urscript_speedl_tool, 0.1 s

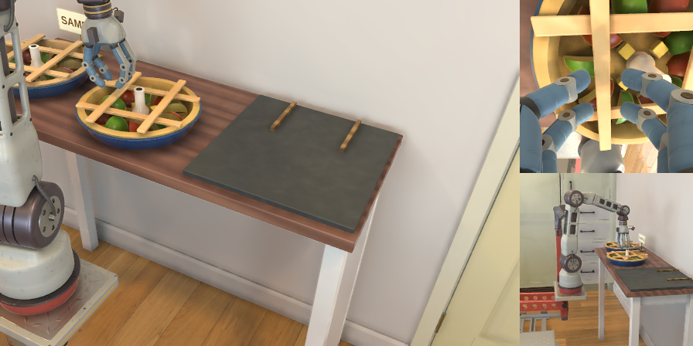R -302 578 1114, 12 99 -4, 96 -12 -24, 28, tips 18 -22 147, 18 22 147, -18 22 147, -18 -22 147. Base. Camera 683, 4 60 80, 100 -7 0

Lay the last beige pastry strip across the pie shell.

speedl(in_tool([-0.089, -0.002, -0.118, 0.00, 0.00, 0.00]), a=5)
rq_move(163)
set_thumb([0.000, -0.030, 0.000])
set_index([0.000, 0.027, 0.000])
set_middle([0.000, 0.027, 0.000])
set_ring([0.000, -0.028, 0.000])
set_base([0.000, 0.000, 0.00])
